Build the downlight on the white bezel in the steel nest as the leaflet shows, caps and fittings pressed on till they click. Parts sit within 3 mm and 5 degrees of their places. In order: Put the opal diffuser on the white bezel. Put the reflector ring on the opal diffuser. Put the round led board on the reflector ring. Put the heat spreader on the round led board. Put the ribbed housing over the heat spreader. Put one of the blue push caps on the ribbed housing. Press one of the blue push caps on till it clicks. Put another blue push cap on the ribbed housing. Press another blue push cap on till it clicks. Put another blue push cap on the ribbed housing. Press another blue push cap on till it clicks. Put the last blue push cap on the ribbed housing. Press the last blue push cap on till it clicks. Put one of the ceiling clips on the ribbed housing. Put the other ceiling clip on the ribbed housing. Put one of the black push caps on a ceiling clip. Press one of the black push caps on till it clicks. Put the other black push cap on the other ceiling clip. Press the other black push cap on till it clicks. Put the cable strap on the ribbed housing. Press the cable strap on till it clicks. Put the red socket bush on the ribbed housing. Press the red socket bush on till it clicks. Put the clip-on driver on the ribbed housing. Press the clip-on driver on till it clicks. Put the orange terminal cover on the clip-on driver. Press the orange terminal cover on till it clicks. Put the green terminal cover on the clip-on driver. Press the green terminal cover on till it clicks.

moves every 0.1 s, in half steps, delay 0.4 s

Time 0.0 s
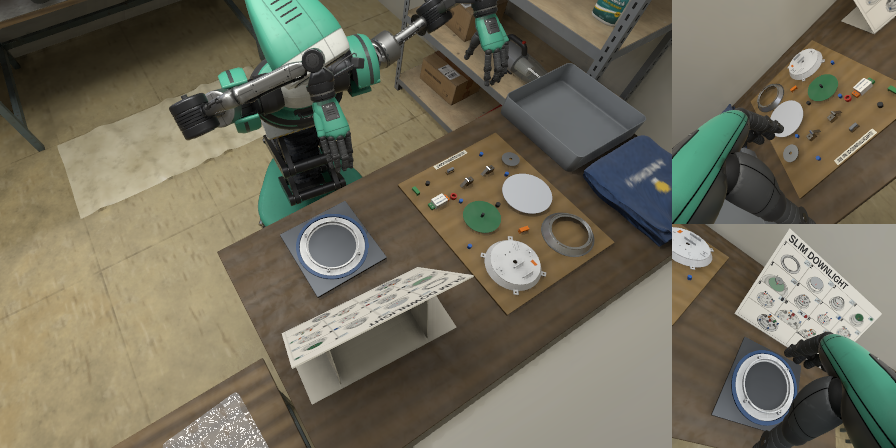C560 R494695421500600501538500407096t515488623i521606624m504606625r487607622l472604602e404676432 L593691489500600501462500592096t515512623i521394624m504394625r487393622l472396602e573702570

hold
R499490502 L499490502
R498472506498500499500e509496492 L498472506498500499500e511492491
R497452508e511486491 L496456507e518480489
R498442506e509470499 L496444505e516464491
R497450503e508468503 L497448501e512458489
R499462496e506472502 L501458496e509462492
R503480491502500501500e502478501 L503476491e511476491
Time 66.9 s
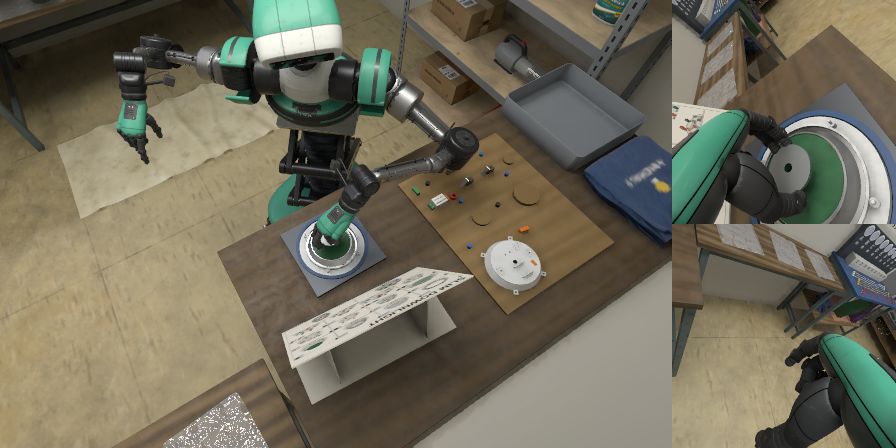C560 R363710438500600500484500401055t515499625i515594625m506543574r490540566l478539560e346704532 L487746383500600499580500560049t515485624i524421626m507421625r490457556l478458551e576719440

L503504499
L504504499501498503500
L504504499
L502504501
L500504500
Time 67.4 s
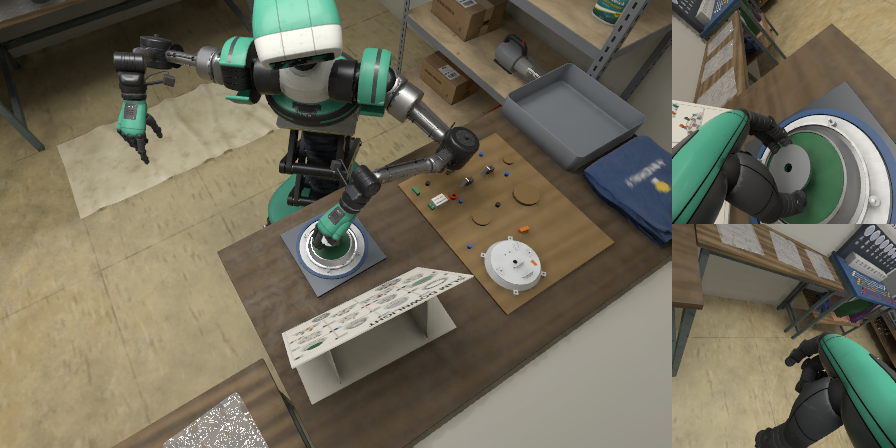C560 R363710438500600500484500401055t515499625i515594625m506543574r490540566l478539560e346704532 L487747383500600500580500561049t515485624i524421626m507421625r490457556l478458551e576719440

L500504500
L500504500
L500506500
hold
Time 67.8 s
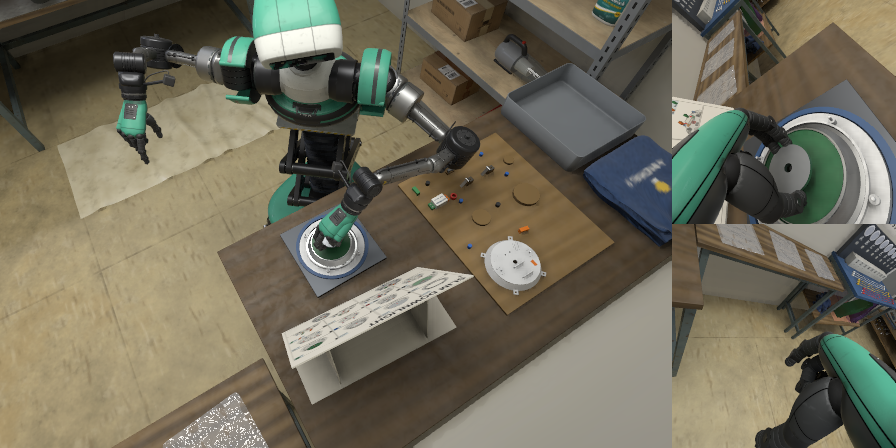C560 R363710438500600500484500401055t515499625i515594625m506543574r490540566l478539560e346704532 L488748383499600500579501561049t515485624i524421626m507421625r490457556l478458551e577720441

L500504500
L500504500
L499506502
L499504502
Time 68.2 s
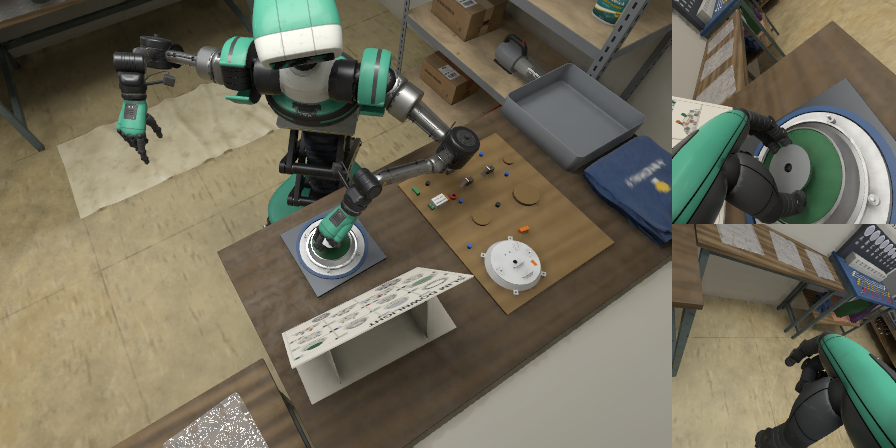C560 R363710438500600500484500401055t515499625i515594625m506543574r490540566l478539560e346704532 L488749383499600500579501561049t515485624i524421626m507421625r490457556l478458551e577720441

L500504500
L500504500
L500504500
L500504500
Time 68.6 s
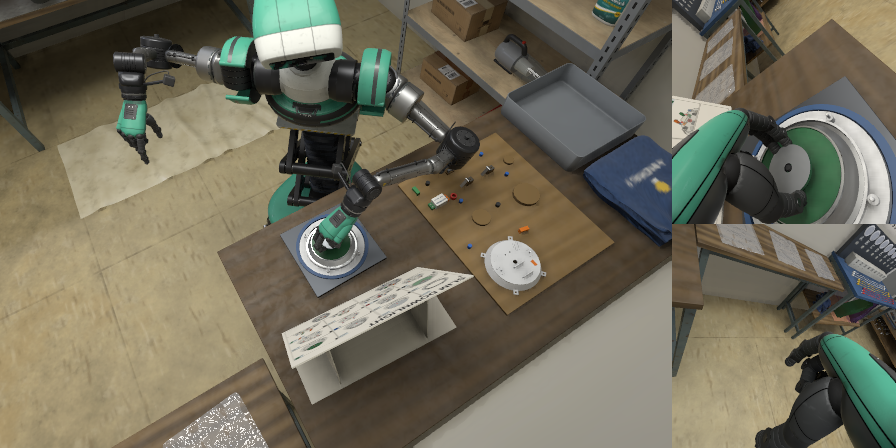C560 R363710438500600500484500401055t515499625i515594625m506543574r490540566l478539560e346704532 L488750383499600500579501561049t515485624i524421626m507421625r490457556l478458551e577720441

L500500500
hold
hold
hold
hold
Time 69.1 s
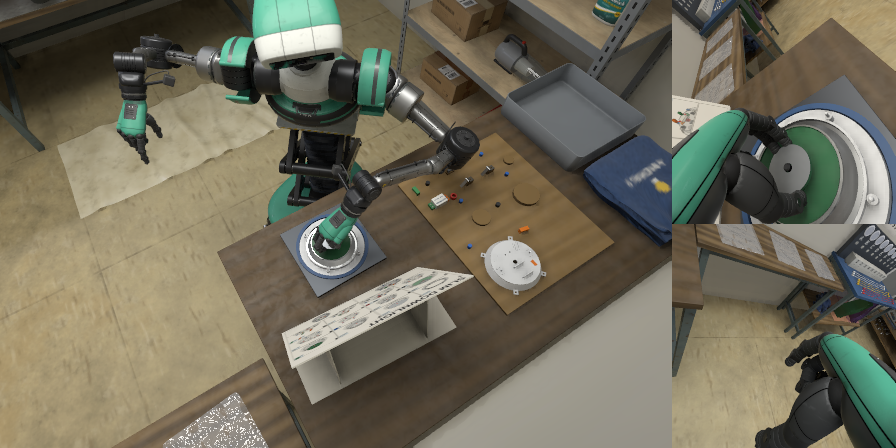C560 R363710438500600500484500401055t515499625i515594625m506543574r490540566l478539560e346704532 L488751383499600500579501561049t516485624i524421626m507422625r490457556l478458551e577720441

hold
Lt500490499i499505499m500504499
Lt500496500i500502500m500502500
Lt500501500i500499500m500499500
Lt500501500i500499500m500499500
Lt500502500i500498500m500498500
Lt500502500i500498500m500498500
Lt500504500i500496500m500496500
